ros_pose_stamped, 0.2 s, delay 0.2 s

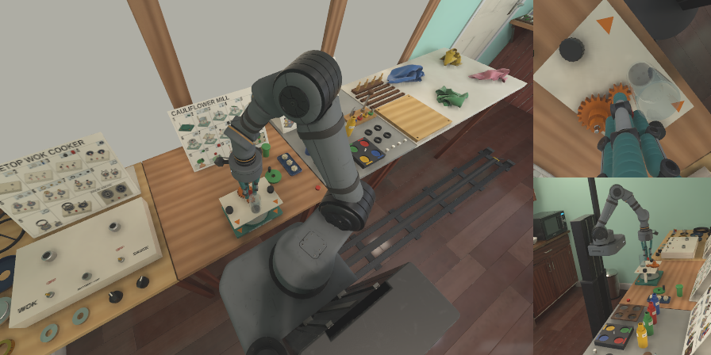R 374 -19 167, 0 0 -100, -100 1 0, 21. Base. Head -31 55. Camera 1 132 839, 49 -29 -82, -52 -86 0
pose: {position: {x: 0.3741, y: -0.0194, z: 0.1671}, orientation: {x: -0.704, y: 0.710, z: 0.000, w: 0.001}}
gripper: {position: 0.0214}
base: {forward: 0.0000, left: 0.0000, turn_left: 0.000}
head: {pan: -0.543, tilt: 0.966}

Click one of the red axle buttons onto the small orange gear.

pose: {position: {x: 0.3741, y: -0.0196, z: 0.1404}, orientation: {x: -0.704, y: 0.710, z: 0.000, w: 0.000}}
gripper: {position: 0.0100}
base: {forward: 0.0000, left: -0.0001, turn_left: 0.000}
head: {pan: -0.542, tilt: 0.966}
